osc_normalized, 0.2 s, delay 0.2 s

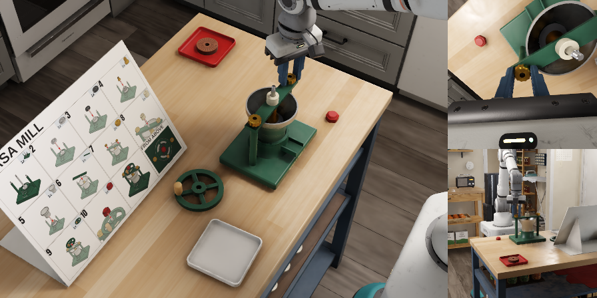R 533 -88 174, 1 0 -100, 50 87 0, 26. Base. Camera 142 834 1116, 33 -55 -77, -86 -52 0

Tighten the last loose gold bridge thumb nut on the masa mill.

[-0.001, 0.000, 0.000, -0.001, -0.012, -0.663, 0.75, 0.000, 0.000, 0.000]
